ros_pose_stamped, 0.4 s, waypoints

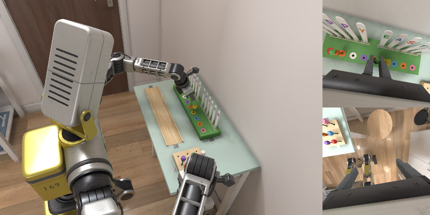R 298 -286 261, 0 0 -100, 0 -100 0, 110. L 593 260 108, 47 -3 -88, -7 -100 -1, 15. Base. Camera 114 -502 947, 26 64 -72, 93 -37 1
right_pose: {position: {x: 0.2980, y: -0.2863, z: 0.2613}, orientation: {x: -1.000, y: 0.001, z: 0.000, w: 0.000}}
right_gripper: {position: 0.1100}
left_pose: {position: {x: 0.5932, y: 0.2601, z: 0.1083}, orientation: {x: 0.970, y: -0.035, z: 0.241, w: 0.005}}
left_gripper: {position: 0.0154}
base: {forward: 0.0000, left: 0.0000, turn_left: 0.000}

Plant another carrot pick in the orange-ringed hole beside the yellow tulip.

left_pose: {position: {x: 0.5937, y: 0.2601, z: 0.0982}, orientation: {x: 0.973, y: -0.037, z: 0.229, w: 0.007}}
left_gripper: {position: 0.0004}
base: {forward: -0.0001, left: 0.0000, turn_left: 0.000}
